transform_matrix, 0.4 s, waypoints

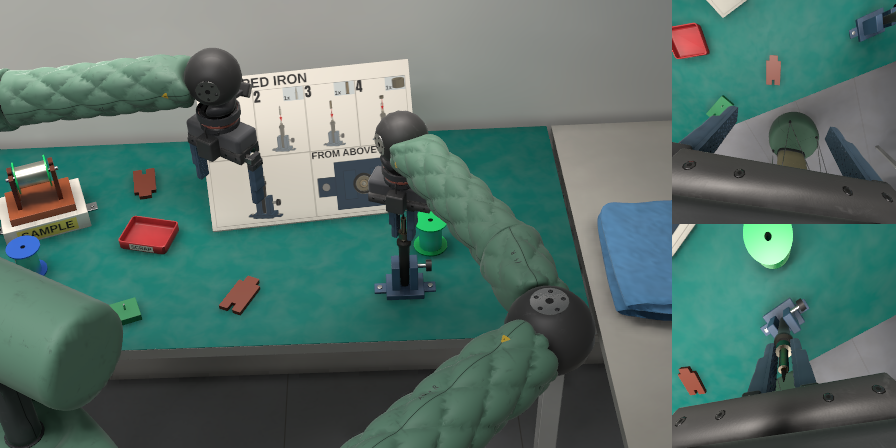R 888 62 945, 0 0 -100, 26 -97 0, 18. L 681 266 1110, 0 0 -100, 0 -100 0, 110. Base. Camera -296 -757 2228, 58 48 -66, 59 -80 -6
right matrix: 0.966 0.260 0.002 0.888 0.260 -0.966 0.002 0.062 0.003 -0.001 -1.000 0.945; gripper: 0.018
left matrix: 1.000 0.001 -0.002 0.681 0.001 -1.000 0.000 0.266 -0.002 0.000 -1.000 1.110; gripper: 0.110
base: 0.000 0.000 0.000

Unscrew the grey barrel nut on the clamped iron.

right matrix: 0.887 0.462 0.001 0.887 0.462 -0.887 -0.003 0.061 0.000 0.004 -1.000 0.945; gripper: 0.031
left matrix: 1.000 0.001 -0.001 0.681 0.001 -1.000 0.000 0.266 -0.001 0.000 -1.000 1.110
